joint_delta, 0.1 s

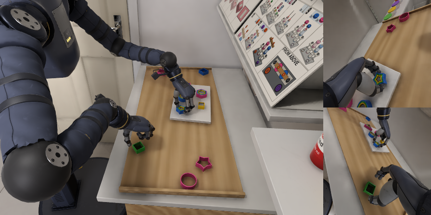R joints 45 67 -99 136 2 -54 72, 323 -179 64, 0 0 -100, 90 43 0, 57, tips 15 11 124, 24 82 125, 7 83 126, -10 40 66, -21 39 60. L joints 33 19 -51 89 39 -60 -2, 527 5 44, -1 -1 -100, -65 76 0, 29, tips 15 -22 124, 24 -67 125, 6 -65 125, -10 -42 56, -22 -42 51. Torso joints 758. Base. Camera 336 -756 660, 10 78 -62, 99 -13 0

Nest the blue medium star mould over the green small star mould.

R489494500485487508506494t500505500i500495500m500495500r500500500l500500500 L500500500499500500500485t500494499i499503499m500503499r500500500l500500500 B500500500
